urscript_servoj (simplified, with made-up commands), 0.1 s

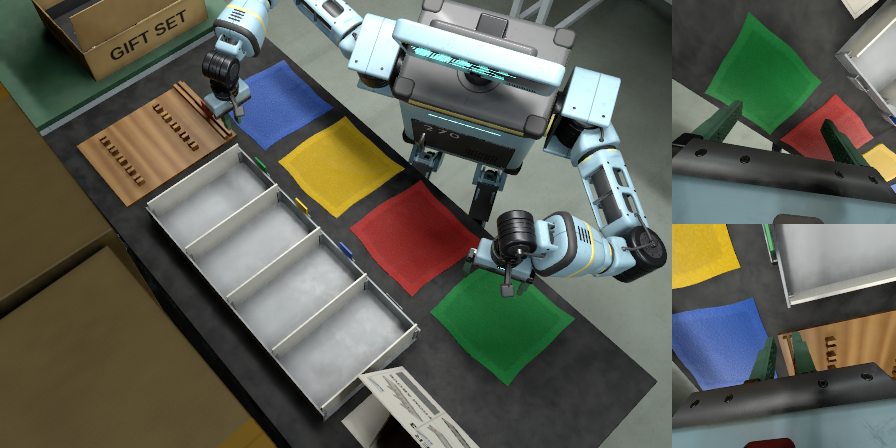R joints 87 123 -73 119 99 -77 -65, 220 -593 117, 0 -1 -100, 89 -46 0, 23. L joints 107 35 -61 107 91 -115 70, 469 171 207, 0 0 -100, 0 -100 0, 110. Torso joints 424. Base. Camera 1140 69 1479, -46 -18 -87, -36 93 0
right: servoj([1.5201, 2.1515, -1.2737, 2.0810, 1.7332, -1.3499, -1.1409])
right: rq_move(202)
left: servoj([1.8743, 0.6125, -1.0695, 1.8589, 1.5867, -2.0084, 1.2246])
left: rq_move(0)
set_torso([0.424])
set_base([0.000, 0.000, 0.0000])

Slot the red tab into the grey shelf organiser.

right: servoj([1.5566, 2.1857, -1.3273, 1.9677, 1.7474, -1.3577, -1.2968])
left: servoj([1.8782, 0.6115, -1.0680, 1.8586, 1.5886, -2.0110, 1.2258])
set_torso([0.423])
